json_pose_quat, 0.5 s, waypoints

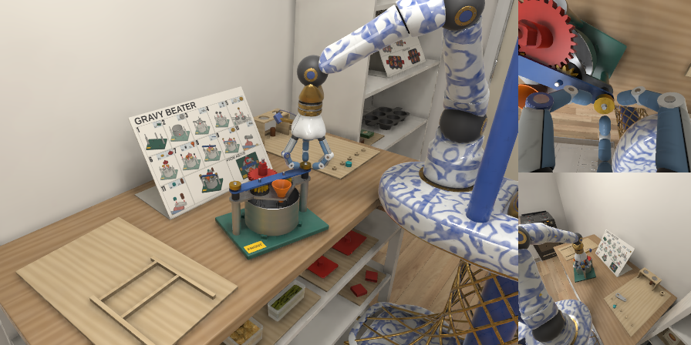R 337 314 1039, 1 1 -100, -38 -93 -1, 40, tips 0 -28 133, 24 14 133, -24 14 133. Base. Camera -197 1098 1526, 59 -66 -47, -75 -67 0
{"arm": {"position": [0.337, 0.314, 1.039], "rotation": [0.004, -0.982, 0.191, -0.005], "gripper": 0.040, "thumb": [0.000, -0.028, 0.133], "index": [0.024, 0.014, 0.133], "middle": [-0.024, 0.014, 0.133]}, "base": [0.000, 0.000, 0.000]}

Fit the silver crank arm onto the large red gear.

{"arm": {"position": [0.380, 0.262, 1.043], "rotation": [0.004, -0.993, 0.115, -0.002], "gripper": 0.049, "thumb": [0.000, -0.032, 0.133], "index": [0.028, 0.017, 0.133], "middle": [-0.028, 0.016, 0.133]}, "base": [0.000, 0.001, 0.000]}
